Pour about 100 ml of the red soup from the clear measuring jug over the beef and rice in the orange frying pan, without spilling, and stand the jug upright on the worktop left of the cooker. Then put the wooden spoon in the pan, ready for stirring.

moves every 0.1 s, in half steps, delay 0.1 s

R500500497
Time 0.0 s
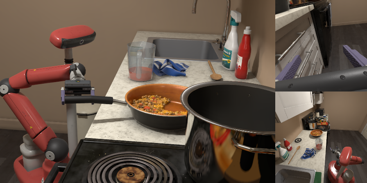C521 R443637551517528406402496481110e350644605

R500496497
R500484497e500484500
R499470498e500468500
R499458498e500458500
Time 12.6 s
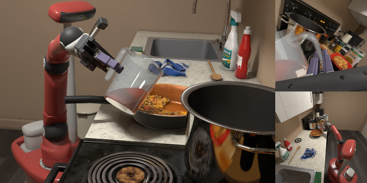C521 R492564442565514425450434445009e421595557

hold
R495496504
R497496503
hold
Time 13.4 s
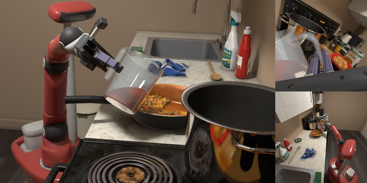C521 R491563443564513425450433446009e421595558

R503494510490500510500
R506494511487500513500
R507492512484500513500
R510490515484498513500
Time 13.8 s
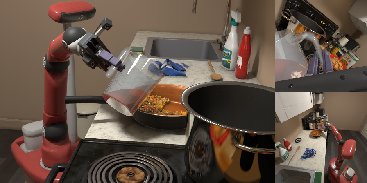C521 R493563444563512423456424452009e421595559

R512490518483498514500
R514492517483500514500
R512490518484500515500
R511490517486500514500
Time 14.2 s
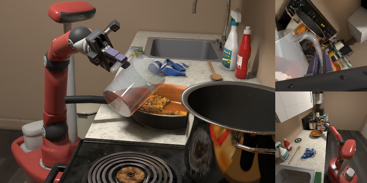C521 R496561448562509422466414463009e421594562

R510490515488500510500
R507494512491500508500
R504494507494500505500
R501494504497500503500
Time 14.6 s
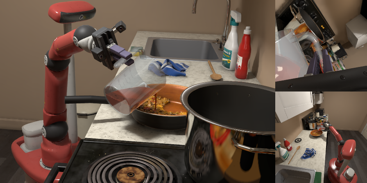C521 R499560451562507422474408471009e421594564

R500496503498500501500
R498496504497500500500
R498496504497500500500
R500496503498500501500
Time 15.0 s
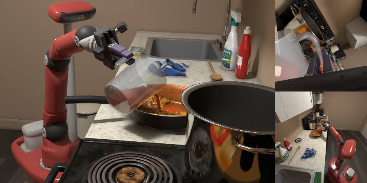C521 R499560451561506421475407473009e421594564

hold
R498496501498500501500
R498496504
R498496504498500501500
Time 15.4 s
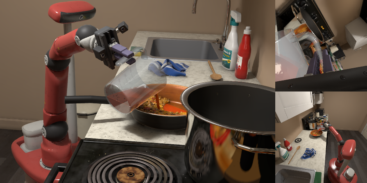C521 R500560452561507421477406474009e421594564

R500496503498500501500
hold
R500496503497500500500
hold
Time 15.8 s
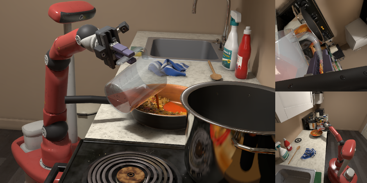C521 R500560452561506421477406475009e421594564

R498496504498500501500
hold
R498496501498500501500
R495498497502500499500
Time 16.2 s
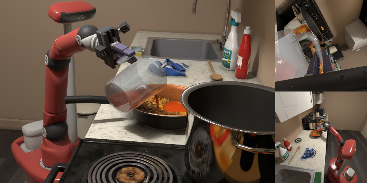C521 R500559453561506421479405476009e421593565

R489502493506500492500
R483504485513500487500
R480506482517500483500
R477506478520500481500
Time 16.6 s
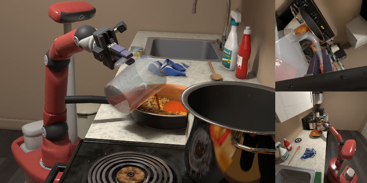C521 R498560451562507422473409470009e421594564

R474506477522500480500
R474506477524500478500
R478506479524500478500
R482506484522500480500
